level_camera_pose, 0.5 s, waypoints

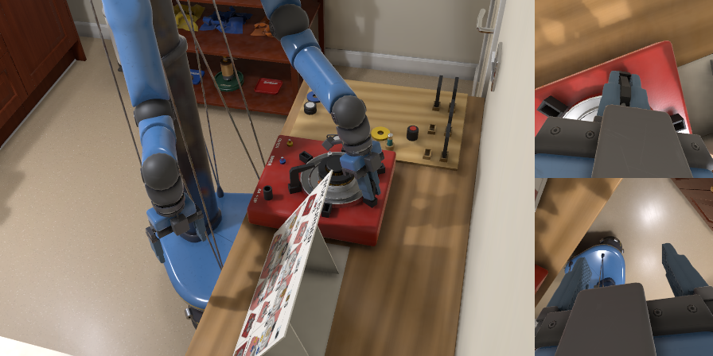R -286 1112 893, 1 100 -5, -83 -2 -55, 94. L 159 1151 1057, 23 94 -25, -74 0 -68, 14. Base. Camera 1259, -6 71 70, 100 8 0
R429778473501600495417498445094 L540788514523594475426500432014 B500500500

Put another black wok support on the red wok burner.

L540788514523594475426500432054
